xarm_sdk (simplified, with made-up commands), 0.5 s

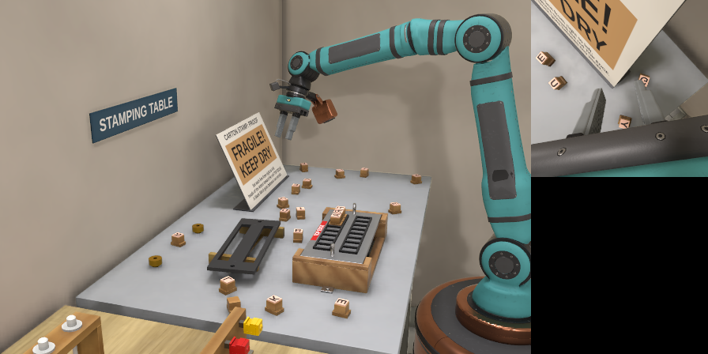R 680 -324 132, 30 27 -92, 66 -75 0, 40. Camera 715 1428 527, 1 -96 -29, -100 -1 -1
arm.set_servo_cartesian([680.0, -323.5, 131.6, -179.8, -23.7, 41.2])
arm.set_gripper_position(307)

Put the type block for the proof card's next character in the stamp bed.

arm.set_servo_cartesian([710.6, -353.5, 67.2, -180.0, -25.0, 27.0])
